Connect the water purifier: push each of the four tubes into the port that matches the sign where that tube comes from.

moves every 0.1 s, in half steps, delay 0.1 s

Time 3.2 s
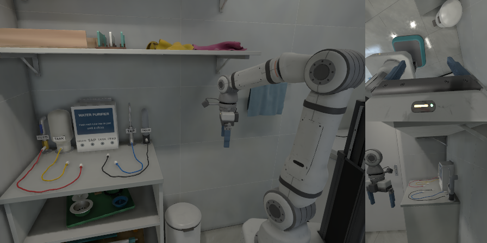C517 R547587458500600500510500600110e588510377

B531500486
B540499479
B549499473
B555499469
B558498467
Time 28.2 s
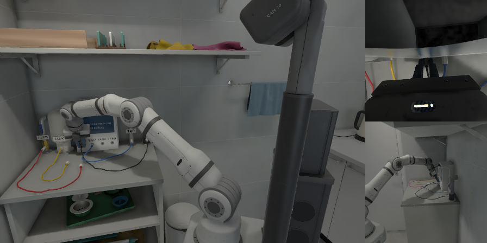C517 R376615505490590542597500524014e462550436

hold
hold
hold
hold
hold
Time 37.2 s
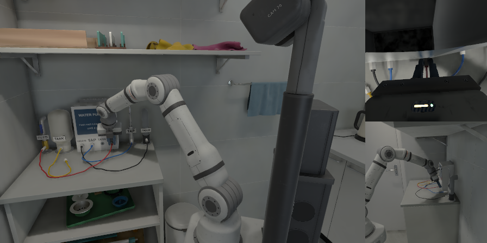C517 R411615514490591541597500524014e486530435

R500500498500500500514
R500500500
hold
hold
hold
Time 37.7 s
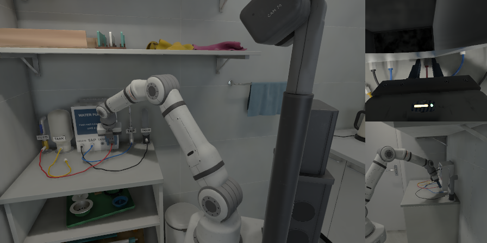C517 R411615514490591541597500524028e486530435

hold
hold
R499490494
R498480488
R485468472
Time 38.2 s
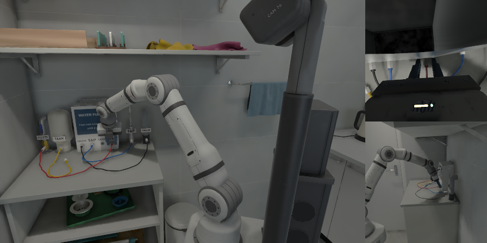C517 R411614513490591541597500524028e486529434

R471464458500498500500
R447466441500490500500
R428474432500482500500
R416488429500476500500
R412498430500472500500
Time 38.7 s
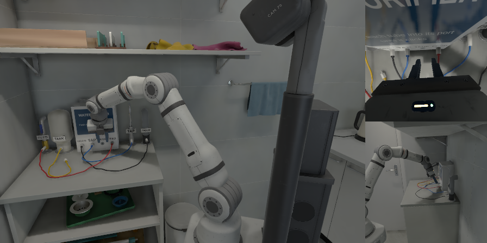C517 R400606500487591540595500532028e482529428

R412504432500470500500
R410510434500470500500
R415514441500476502500
R424516448498480502500
R441514458498488502500
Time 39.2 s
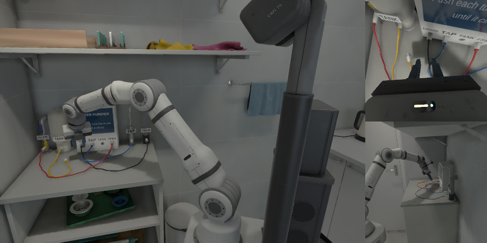C517 R378608484478591536585500552028e472535424

R456512468500494500500
R470508480
R481506490
R490504497
hold
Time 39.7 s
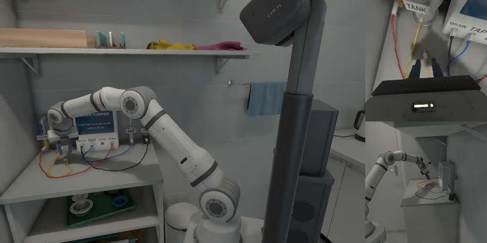C517 R368611478477591535583500556028e467539423

hold
R500500500
hold
hold
R500504502500498500500
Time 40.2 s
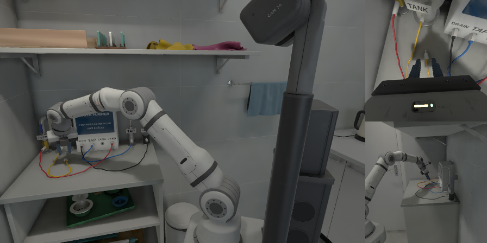C517 R368611478477591535583500556028e467539423

R499512504
R497526508500498500500
R495536509500496500500
R493542509
R493540509
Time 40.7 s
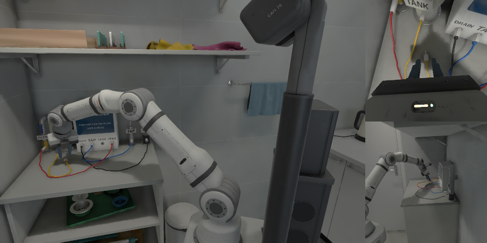C517 R367618480476591534581500558028e465542425

R495532507
R497522506
R498510502
hold
hold
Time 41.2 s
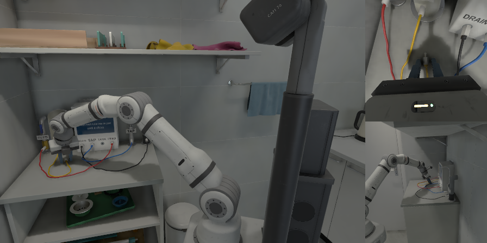C517 R366623481476591534581500558028e463544426

R500498500500500502472
hold
R502500500500500500500
hold
hold
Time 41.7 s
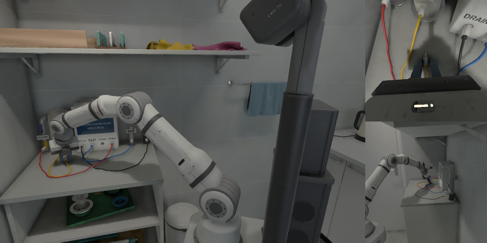C517 R366623481475591534581500558015e463544426

hold
hold
hold
R500490500
R502478500
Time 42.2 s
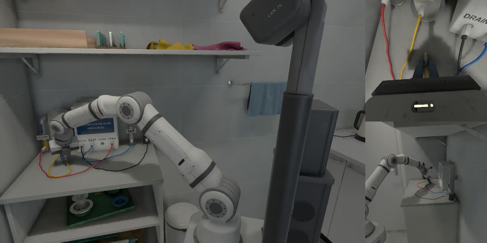C517 R366623481475591534581500558014e463544426

R509460505500502500500
R523448509500506500500
R544444520500514500500
R565452528500522500500
R580466536500528500500
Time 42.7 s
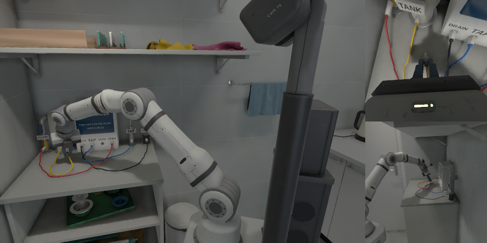C517 R372613484478591536585500553014e470537425

R588484539500532500500
R589498542500534498500
R585508541500530498500
R574512538500522500500
R560516534500516500500
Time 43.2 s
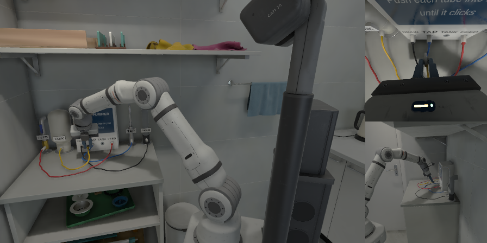C517 R394611493488591540596500529014e480530427

R543516530
R527516522
R516512516
R507508511
R501506506
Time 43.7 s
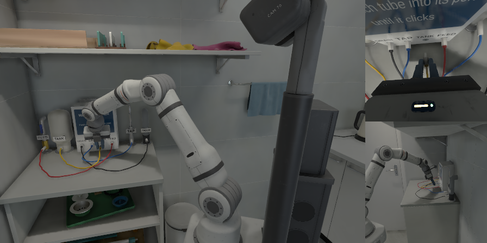C517 R402614500490591541597500524014e482529429

hold
hold
hold
R497500508
R496500514
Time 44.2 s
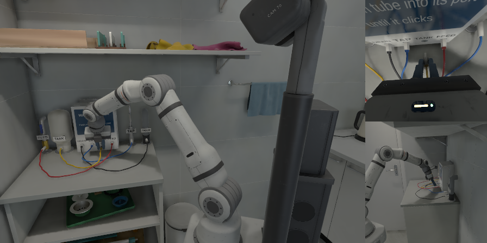C517 R402615500490591541597500524014e482530429

R495500522
R495498526
R495498526
R495500522
R496498516
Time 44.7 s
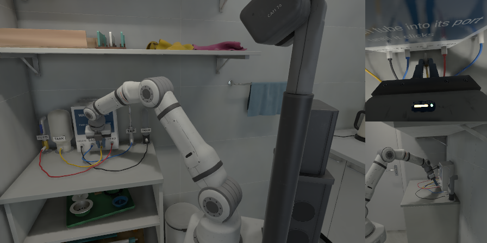C517 R401615506490591541597500524014e480532432

R496498514
R496500514
R496500516
R496500518502500500500
R493500521504500502500
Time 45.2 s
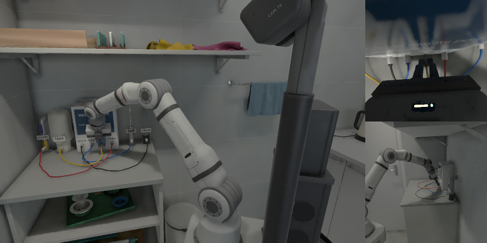C517 R400615509490591541597500524014e479534434

R493500525506500503500
R492502529
R492502527
hold
hold
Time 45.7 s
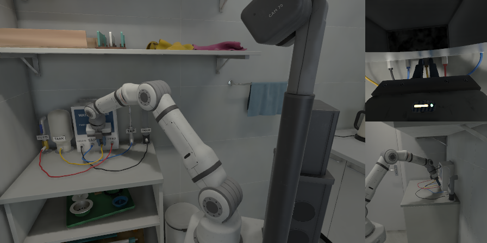C517 R399615511490591541597500524014e478535436

hold
R496500512
R498500504502500502500
R500500500
R501500496500500500500
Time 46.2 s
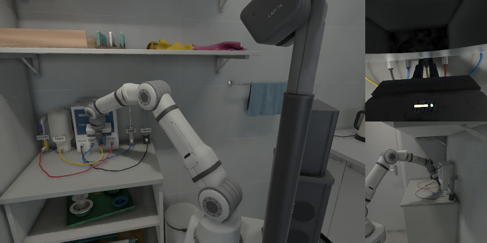C517 R399615511490591541597500524014e478535435

hold
hold
R500500498500500500514
R500500500
hold
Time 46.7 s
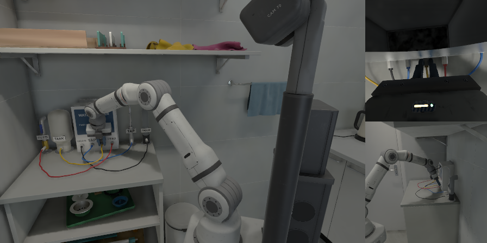C517 R399615511490591541597500524014e478535435

hold
hold
hold
hold
R501488496
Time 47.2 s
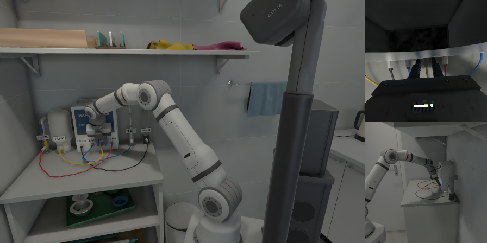C517 R399615511490591541597500524028e478535435

R503474490
R507454477
R511440463
R513430445
R517428434
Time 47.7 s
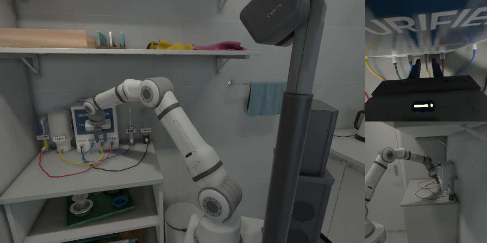C517 R401605505490591541597500524028e483529430

R516440438
R515458449
R508478469
R504488484
R501496494
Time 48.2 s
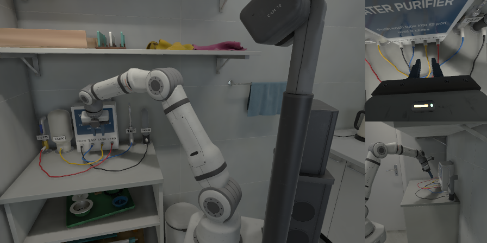C517 R404594493490590541597500524028e489523422

hold
hold
hold
hold
hold
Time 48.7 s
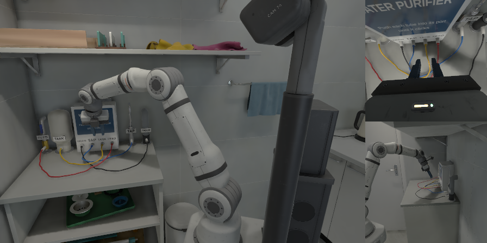C517 R404594493490591541597500524028e489523422

hold
hold
hold
hold
hold
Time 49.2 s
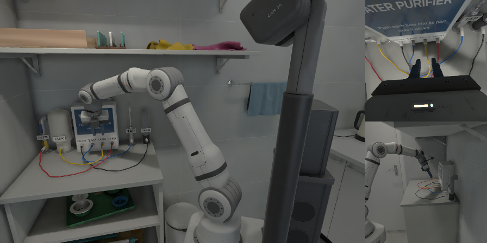C517 R404594493490591541597500524028e489523422

hold
hold
hold
hold
hold
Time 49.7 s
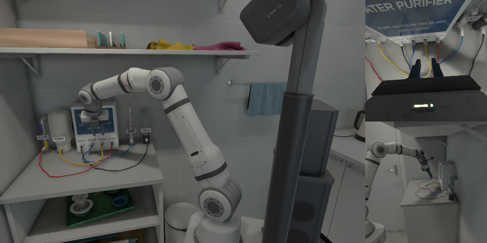C517 R404594493490591541597500524028e489523422

hold
hold
hold
hold
hold
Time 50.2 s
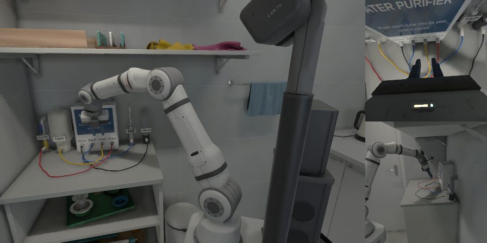C517 R404594493490591541597500524028e489523422

done
